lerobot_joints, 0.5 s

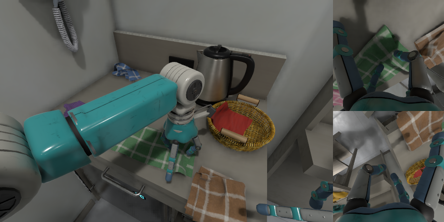R joints 82 40 -131 133 -160 63 -47, 288 -207 238, 34 4 -94, 94 9 34, 18, tips 0 -15 123, 96 0 109, 0 16 123, -96 0 109. L joints 30 -7 -28 65 12 -90 118, 425 38 155, 0 -5 -100, -15 -99 5, 36, tips 0 24 123, 96 0 108, 0 -25 123, -93 0 111. Torso joints 561. Base. Head 13 41. Camera 158 18 532, 73 16 -66, 22 -98 0
{"right_j1.pos": 81.7, "right_j2.pos": 40.4, "right_j3.pos": -131.0, "right_j4.pos": 133.2, "right_j5.pos": -159.6, "right_j6.pos": 63.5, "right_j7.pos": -47.4, "right_grip.pos": 14, "right_thumb_x.pos": 0.0, "right_thumb_y.pos": -15.4, "right_thumb_z.pos": 123.0, "right_index_x.pos": 95.7, "right_index_y.pos": 0.0, "right_index_z.pos": 108.6, "right_middle_x.pos": 0.0, "right_middle_y.pos": 15.7, "right_middle_z.pos": 122.9, "right_ring_x.pos": -95.9, "right_ring_y.pos": 0.0, "right_ring_z.pos": 108.9, "left_j1.pos": 29.6, "left_j2.pos": -6.5, "left_j3.pos": -28.3, "left_j4.pos": 65.0, "left_j5.pos": 12.0, "left_j6.pos": -89.9, "left_j7.pos": 118.4, "left_grip.pos": 28, "left_thumb_x.pos": 0.0, "left_thumb_y.pos": 24.5, "left_thumb_z.pos": 123.3, "left_index_x.pos": 96.0, "left_index_y.pos": 0.0, "left_index_z.pos": 108.4, "left_middle_x.pos": 0.0, "left_middle_y.pos": -24.5, "left_middle_z.pos": 122.9, "left_ring_x.pos": -93.4, "left_ring_y.pos": 0.0, "left_ring_z.pos": 111.1, "t1.pos": 560.7, "forward.pos": 0.0, "left.pos": 0.0, "turn_left.pos": 0.0, "pan.pos": 12.5, "tilt.pos": 41.3}

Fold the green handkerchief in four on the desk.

{"right_j1.pos": 81.7, "right_j2.pos": 40.4, "right_j3.pos": -131.0, "right_j4.pos": 133.2, "right_j5.pos": -159.6, "right_j6.pos": 63.5, "right_j7.pos": -47.4, "right_grip.pos": 14, "right_thumb_x.pos": 0.0, "right_thumb_y.pos": -15.4, "right_thumb_z.pos": 123.1, "right_index_x.pos": 95.9, "right_index_y.pos": 0.0, "right_index_z.pos": 108.4, "right_middle_x.pos": 0.0, "right_middle_y.pos": 15.6, "right_middle_z.pos": 123.0, "right_ring_x.pos": -96.2, "right_ring_y.pos": 0.0, "right_ring_z.pos": 108.6, "left_j1.pos": 29.2, "left_j2.pos": -6.6, "left_j3.pos": -28.6, "left_j4.pos": 64.4, "left_j5.pos": 11.6, "left_j6.pos": -88.9, "left_j7.pos": 118.3, "left_grip.pos": 28, "left_thumb_x.pos": 0.0, "left_thumb_y.pos": 24.5, "left_thumb_z.pos": 123.3, "left_index_x.pos": 96.1, "left_index_y.pos": 0.0, "left_index_z.pos": 108.4, "left_middle_x.pos": 0.0, "left_middle_y.pos": -24.6, "left_middle_z.pos": 123.3, "left_ring_x.pos": -96.6, "left_ring_y.pos": 0.0, "left_ring_z.pos": 108.1, "t1.pos": 560.7, "forward.pos": 0.0, "left.pos": 0.0, "turn_left.pos": 0.0, "pan.pos": 12.6, "tilt.pos": 41.4}
